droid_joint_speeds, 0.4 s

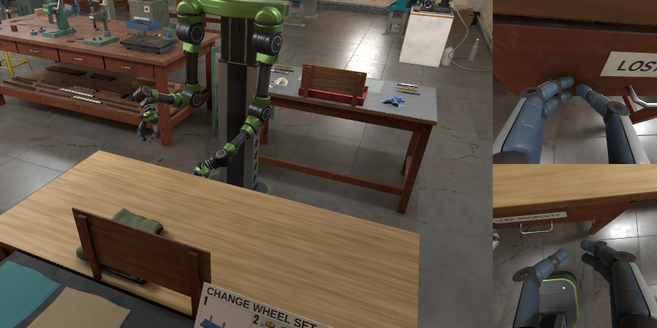R joints 23 -5 119 47 -102 74, 489 -281 862, 44 -1 -90, -1 -100 1, 18, tips 0 -19 145, 12 17 146, -12 17 147. L joints -18 -1 68 88 -28 9, 588 29 689, 89 -7 -46, -9 -100 -1, 4, tips 0 11 146, 12 -10 147, -12 -10 147. Torso joints 593. Base. Camera 1963 831 1832, -80 -30 -53, -37 93 3

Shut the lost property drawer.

[0.00, 0.00, 0.00, 0.00, 0.00, 0.00, 0.85, 0.000, 0.000, 0.000, 0.000, 0.000, 0.000, 0.000, 0.000, 0.000, 0.02, 0.05, -0.05, 0.00, -0.01, -0.01, 0.94, 0.000, 0.000, 0.000, 0.000, 0.000, 0.000, 0.000, 0.000, 0.000, 0.000, 0.000, 0.000, 0.000]
